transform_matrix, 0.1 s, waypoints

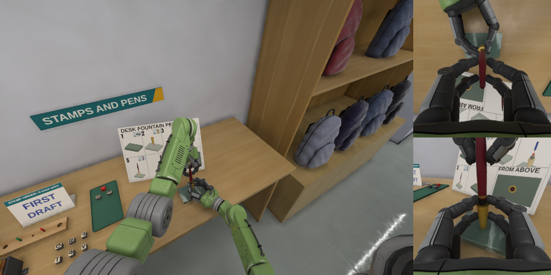R 610 -16 72, 76 64 -9, 65 -76 0, 8, tips 19 -11 146, 18 13 146, -18 16 147, -18 -14 147. L 632 -7 158, 0 0 -100, -33 94 0, 12, tips 19 14 147, 18 -14 147, -18 -13 146, -18 13 147. Base. Camera 118 -13 806, 75 -11 -66, -15 -99 0
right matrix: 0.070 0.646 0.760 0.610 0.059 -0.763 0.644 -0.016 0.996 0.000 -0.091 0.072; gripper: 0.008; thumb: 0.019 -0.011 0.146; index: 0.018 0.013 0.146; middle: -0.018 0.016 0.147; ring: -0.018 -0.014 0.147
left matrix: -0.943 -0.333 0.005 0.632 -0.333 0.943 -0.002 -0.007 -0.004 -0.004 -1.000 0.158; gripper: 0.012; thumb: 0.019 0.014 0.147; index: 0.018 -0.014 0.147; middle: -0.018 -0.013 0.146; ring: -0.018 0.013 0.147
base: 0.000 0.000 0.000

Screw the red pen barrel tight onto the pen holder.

right matrix: 0.073 0.647 0.759 0.611 0.060 -0.763 0.644 -0.016 0.995 -0.001 -0.095 0.072; gripper: 0.000; thumb: 0.019 0.002 0.140; index: 0.017 -0.008 0.137; middle: -0.019 -0.006 0.138; ring: -0.019 0.010 0.135
left matrix: -0.951 0.309 -0.001 0.633 0.309 0.951 -0.003 -0.018 0.000 -0.003 -1.000 0.156; gripper: 0.000; thumb: 0.019 -0.008 0.135; index: 0.018 0.019 0.128; middle: -0.018 0.017 0.129; ring: -0.018 -0.018 0.128
base: 0.000 0.001 0.000
